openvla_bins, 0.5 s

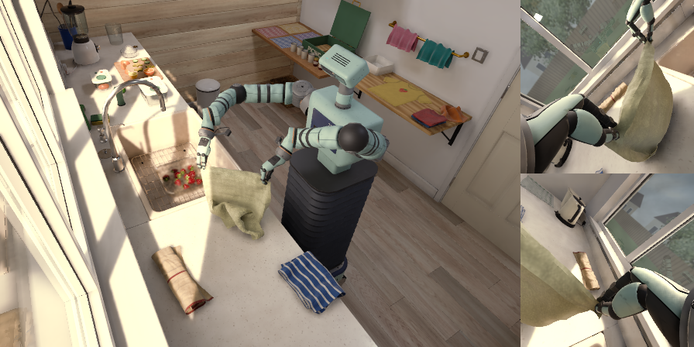R -230 -29 1379, -12 86 49, -26 45 -85, 0, tips 13 31 105, 18 41 105, 5 41 106. L 19 27 1337, -17 80 58, 75 -28 60, 0, tips 13 -31 105, 19 -42 106, 3 -42 106. Base. Camera 2063, 6 -74 -67

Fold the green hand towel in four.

125 59 86 114 124 129 0 128 128 128 128 128 128 128 128 128 126 54 91 124 123 131 0 128 128 128 128 128 128 128 128 128 128 128 128
